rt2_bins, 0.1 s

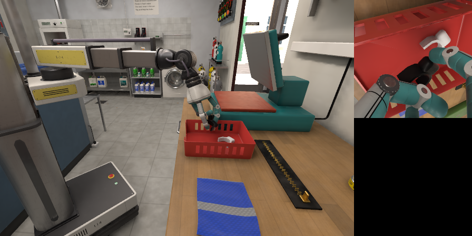R 409 -725 957, 10 -42 -90, 11 -90 42, 47, tips 0 29 102, 29 14 147, -30 16 148. Camera -57 -1094 1247, 58 69 -42, 76 -65 -1

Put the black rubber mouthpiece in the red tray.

0 122 128 127 131 131 125 196 128 128 128 128 128 128 128 128 128
